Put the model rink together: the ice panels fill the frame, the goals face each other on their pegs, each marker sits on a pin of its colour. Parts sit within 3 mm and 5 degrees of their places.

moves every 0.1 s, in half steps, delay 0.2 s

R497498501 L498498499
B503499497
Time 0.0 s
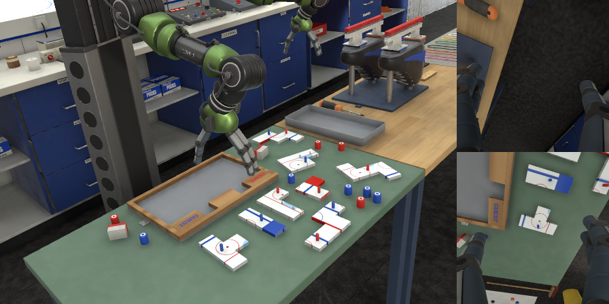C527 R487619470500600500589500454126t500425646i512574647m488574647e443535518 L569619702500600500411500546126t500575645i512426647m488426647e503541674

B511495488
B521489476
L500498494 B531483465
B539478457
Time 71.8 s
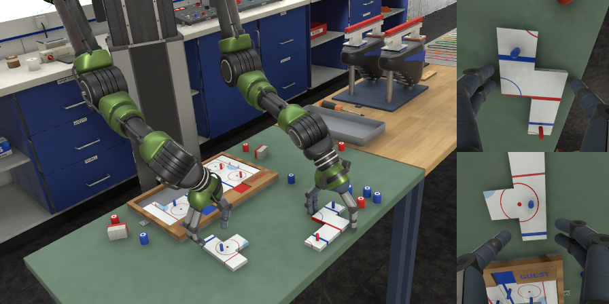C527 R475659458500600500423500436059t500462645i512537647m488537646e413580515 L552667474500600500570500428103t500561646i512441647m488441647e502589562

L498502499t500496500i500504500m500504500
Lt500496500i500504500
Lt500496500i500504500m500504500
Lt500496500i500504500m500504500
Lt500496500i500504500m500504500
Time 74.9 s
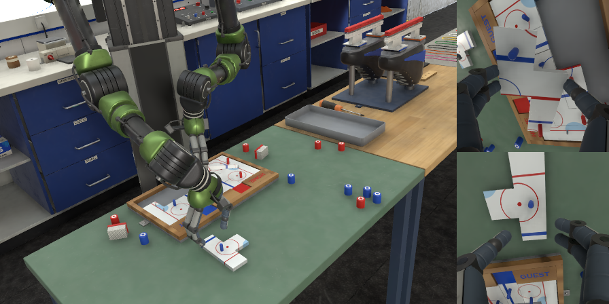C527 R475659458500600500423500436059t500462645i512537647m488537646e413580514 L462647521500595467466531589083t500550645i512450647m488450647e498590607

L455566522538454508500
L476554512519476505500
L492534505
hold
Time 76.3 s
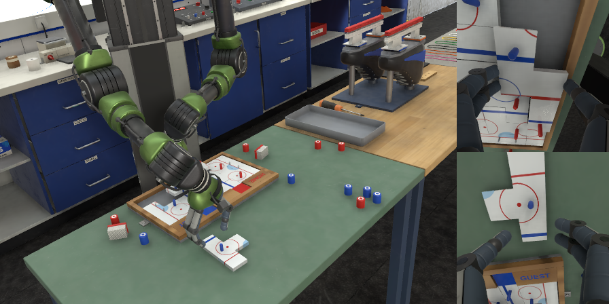C527 R475660458500600500423500437059t500462645i512537647m488537646e413580514 L450661528504600502430501572083t500550645i512450647m488450647e493593593

R499522502 L502504505494500511500
R499518502 L501502503495500509500
R500514500 L501502503
R500510500
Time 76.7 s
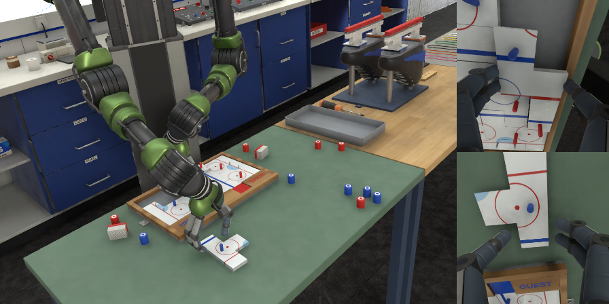C527 R475665458500600500423500437059t500462645i512537647m488537646e414578513 L450662528498600500431499572083t500550645i512450647m488450647e494592595

hold
hold
L499498502
hold
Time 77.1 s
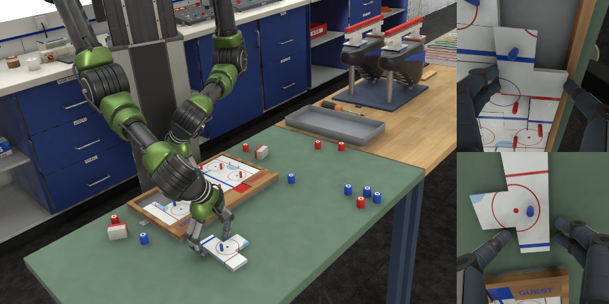C527 R475667458500600500423500437059t500462645i512537647m488537646e415577511 L450662528495600498431498572083t500550645i512450647m488450647e494592596

hold
R497500503t500505500i500495500m500495500 L499500502t500488500i500511500m500510500
R497502503 Lt500499500i500500501m500500501
Rt500505500i500495500 Lt500501500i500498500m500498500
Rt500505500i500495500m500495500 Lt500502500i500497500m500497500
Rt500505500i500495500m500495500 Lt500504500i500497500m500497500
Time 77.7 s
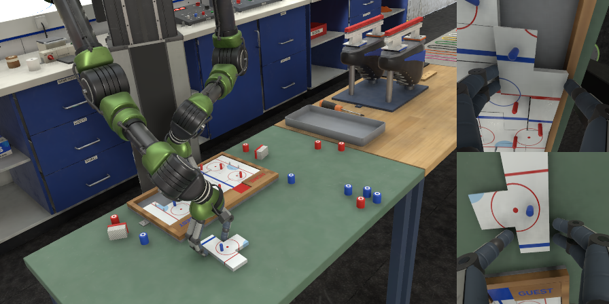C527 R475667458500600500423500437053t500465645i512535647m488534646e415578512 L450662528495600498431498572084t500551645i512449647m488449647e494592596

Rt500505500i500495500m500495500 Lt500507500i500495500m500495500
Rt500505500i500495500m500495500 L500496500t500505500i500497500m500498500
Rt500501500i500495500m500500501 L500490500i500499500
Ri500499500m500499500 L500482500
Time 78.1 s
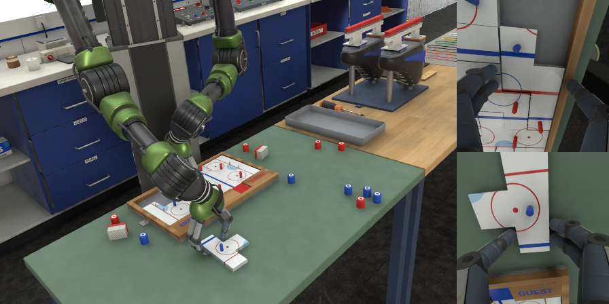C527 R475667458500600500423500437043t500470645i512530647m488530646e415578512 L450662528496600499431498572092t500555645i512445647m488445647e494592596

Rt500508498i500494499m500494499 L499476502
Rt500517495i500488497m500488497 L499478502
Rt500523492i500484495m500483495 L499482502
Ri500483495 L499490502
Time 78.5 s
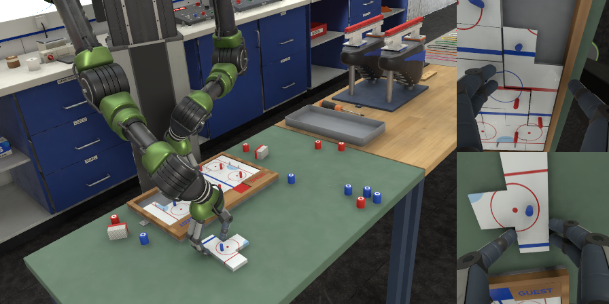C527 R475667458500600500423500437041t500471645i512529647m488529647e415578512 L450659528495600498431498572095t500557645i512444647m488444647e494592597

Ri500482495m500482495 L499494502
hold
hold
hold
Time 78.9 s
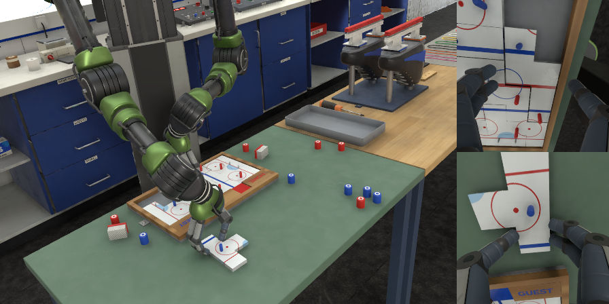C527 R475667458500600500423500437038t500473644i512528646m488528646e415578512 L450657528496600499431498572095t500557645i512444647m488445647e495592597

L498490489500492500500t500490501i500508500m500507500
L495480473501484498500t500487501i500511500m500511500
L495482440502466494500t500487500i500511500m500511500
L493494418503454493500t500489500i500511500m500511500
L494510421502454494500t500489500i500512500m500511500
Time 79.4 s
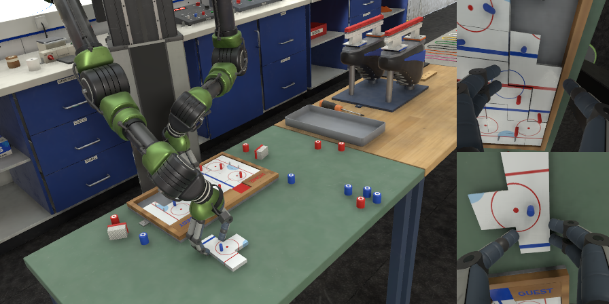C527 R475667458500600500423500437038t500473644i512528646m488528646e415578512 L450655525496600499427498568079t500548646i512451647m488452647e494592596

L494518442501466496500t500488500i500512500m500512500
L496516471501482498500t500488500i500512500m500512500
L498508489t500488500i500512500m500512500
Lt500494500i500511500m500511500
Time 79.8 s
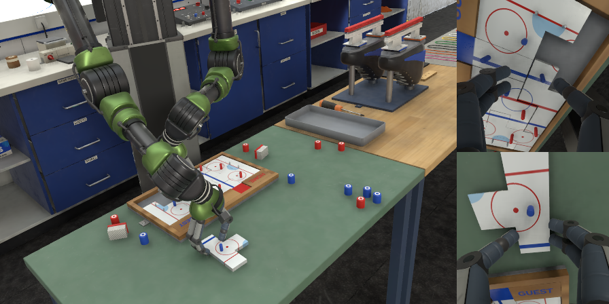C527 R475667458500600500423500437038t500473644i512528646m488528646e415578512 L449657513500600500412500548053t500535646i512464647m488464647e491593587

Lt500495500i500506500m500506500
Lt500497499i500502499m500502499
Lt500499500i500501500m500501500
L500504500t500499500i500502500m500501500
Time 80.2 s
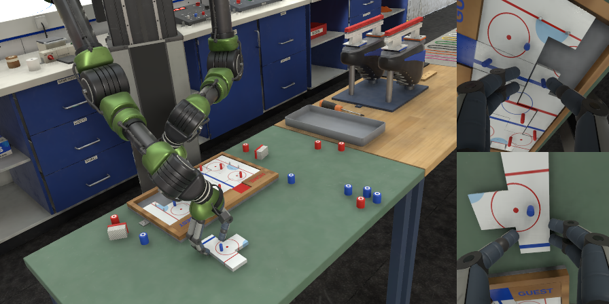C527 R475667458500600500423500437038t500473644i512528646m488528646e415578512 L449658512500600500411500547035t500527646i512475647m488475647e490593586

L500508500
L500512500i500501500m500501500
L500512500
L499514502
L499514502
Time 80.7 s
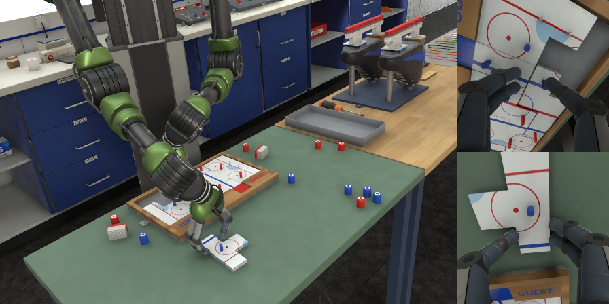C527 R475667458500600500423500437038t500473644i512528646m488528646e415578512 L449659512500600500411500547031t500525646i512476647m488476647e490593586

L499514502
L499510502
L501506503
L502502505
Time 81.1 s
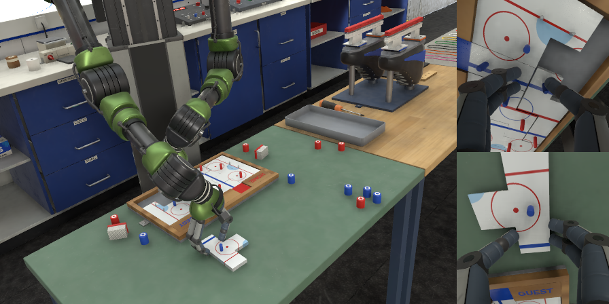C527 R475667458500600500423500437038t500473644i512528646m488528646e415578512 L449661512500600500412500547031t500525646i512476647m488476647e490593585

L504500506
L504500506
L504500506
hold
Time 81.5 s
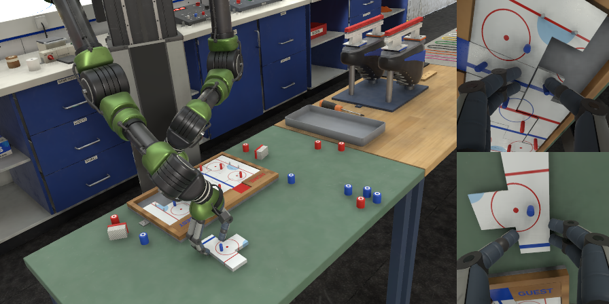C527 R475667458500600500423500437038t500473644i512528646m488528646e415578512 L450662512500600500412500547031t500525646i512476647m488476647e490593586

hold
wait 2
L497498501
L498492499
L498484499
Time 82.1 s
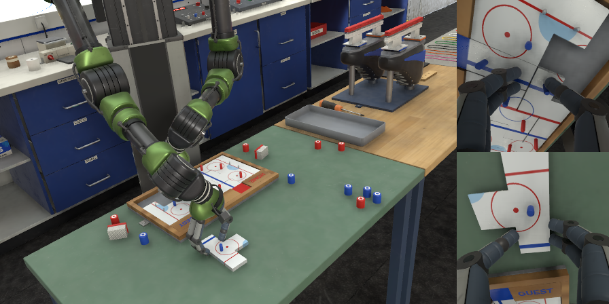C527 R475667458500600500423500437038t500473644i512528646m488528646e415578512 L450662513500600500411500547031t500525646i512476647m488476647e491593586

L498478499
L499474502
L499476502
Rt500519494m500482495 L499480502
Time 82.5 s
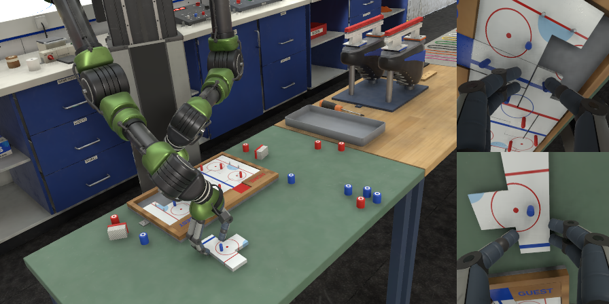C527 R475667458500600500423500437038t500473644i512528646m488528646e415578512 L450660512500600500412500547031t500525646i512476647m488476647e491593586

hold
hold
hold
R498486506500492500500 L509492505500496500500
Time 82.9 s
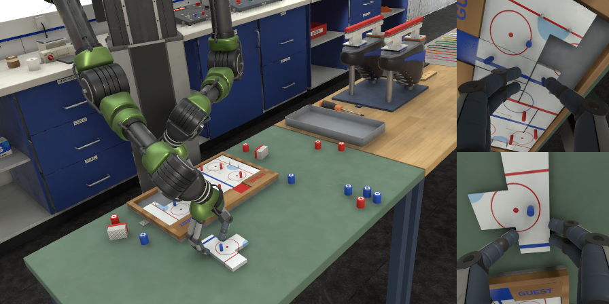C527 R475667458500600500423500437038t500473645i512528646m488528646e415578512 L450657512500600500412500547031t500525646i512476647m488476647e491593587

R493470512500480500500 L520486510500490500500
R489454524500456500500 L540484519500482500500
R484448537498430499500 L558486528498474499500
R487444544493406497500 L581488539499464497500
R492444548484388496500 L600490546499454497500
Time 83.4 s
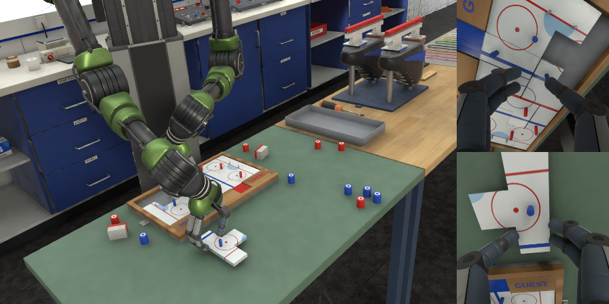C527 R475665459500600500427500431038t500473645i512528646m488528646e414579513 L452656513500600500410500544031t500525646i512476647m488476647e491593590

R505450544468382494500 L615494552501444498500
R512458541455382489500 L621496554499436497500
R505466538447384487500 L623496555502428494500
R487468540445386486500 L622496550504420491500
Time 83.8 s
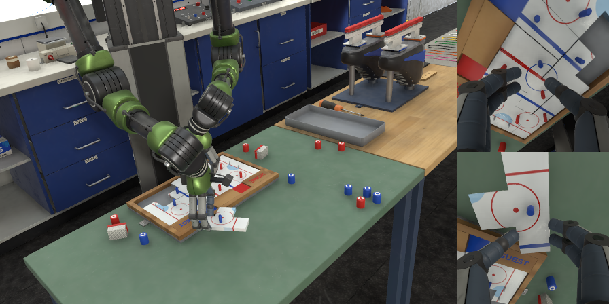C527 R473655467505600491484492402038t500473645i512528646m488528646e413582520 L469654521500600500402500518031t500525646i512476647m488476647e491591604

R457472546448384491500 L619498536510410485500
R432474549453382499500 L616500522517404479500
R417480554465380514500 L619500513524406481500
R415486555472380528500 L625500515523414490500
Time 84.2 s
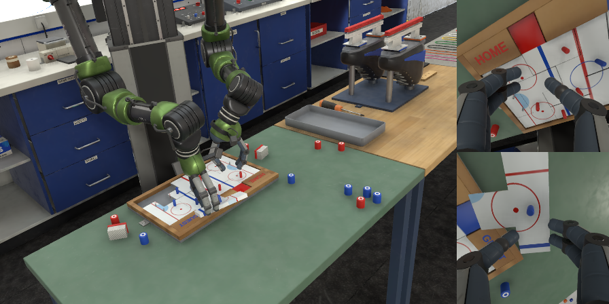C527 R472649473527592470547461421038t500473645i512528646m488528646e403589536 L491653529503600503404504472031t500525646i512476647m488476647e482588615

R424496561485380539500 L626500528509428504500
R437504566492382548500 L624500545492438514500
R453508574499384553500 L620500562483444517500
R464510583502384556500 L618500572482442514500
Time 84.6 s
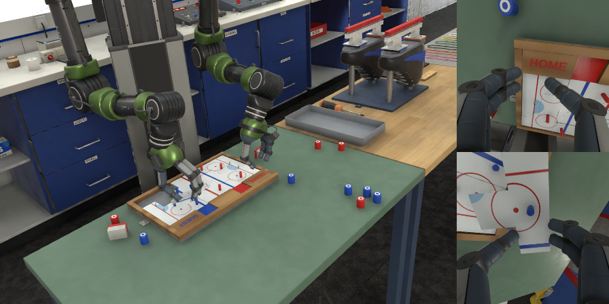C527 R458646483536591477589460481038t500473645i512528646m488528646e390593549 L512653533503598517431515429031t500525646i512476647m488476647e476589608

R474512586504382551500 L614502577486436508500
R478512586503380544500 L611502580492428499500
R474514580501376530500 L612504577501418487500
R470516574500374517500 L614504573508412479500
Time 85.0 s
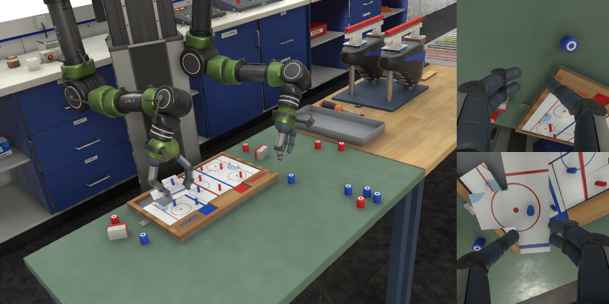C527 R451648495517598494591486539038t500473644i512528646m488528646e385593553 L529653542490599507455502411031t500525646i512476647m488476647e469590597

R464516566501372509500 L618504566510416480500
R463516563501372503500 L620506560510424485500
R464518561502372501500 L622510557508436490500
R467520558501374498500 L619516552507446494500
